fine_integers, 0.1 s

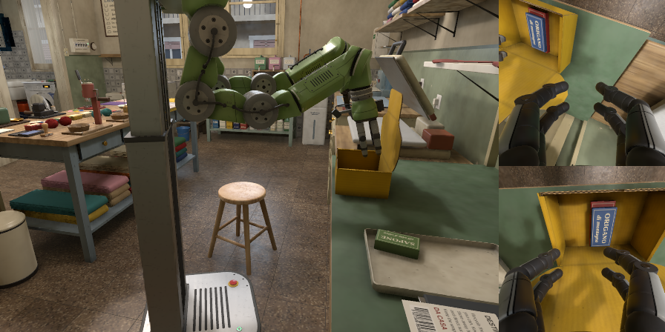R 545 -184 960, 25 -7 -97, 38 92 3, 64, tips 18 -40 147, 18 40 147, -18 40 147, -18 -40 147. L 631 70 1017, 29 -34 -89, 16 94 -31, 40, tips 19 28 147, 18 -28 147, -18 -28 147, -18 28 147. Base. Camera 62 -1040 1218, 13 94 -33, 99 -14 0
54508,-18405,96003,5665,28251,-333,6436,1829,-3989,14682,1842,4047,14674,-1842,3990,14676,-1842,-3988,14687,63097,6955,101730,1524,27778,-4809,3996,1852,2793,14688,1842,-2803,14656,-1842,-2764,14657,-1842,2787,14703,0,0,0

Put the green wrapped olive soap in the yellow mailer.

52485,-23424,95297,5966,28339,-132,6452,1830,-4069,14681,1842,4041,14671,-1842,4029,14707,-1842,-3920,14710,63072,6860,101751,1524,27768,-4789,3960,1851,2793,14692,1842,-2813,14650,-1842,-2780,14663,-1842,2780,14708,8,-5,-1
